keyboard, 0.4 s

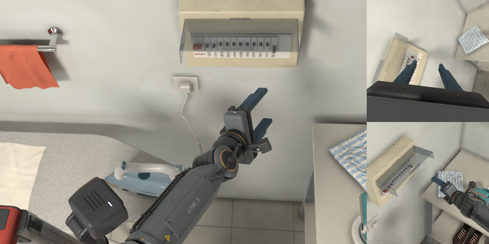R 82 1088 660, 44 44 78, 12 83 -54, 75. Camera 2463, -10 86 50, 99 11 0

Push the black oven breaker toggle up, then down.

> d23 f12 w53 i13 q8 j6
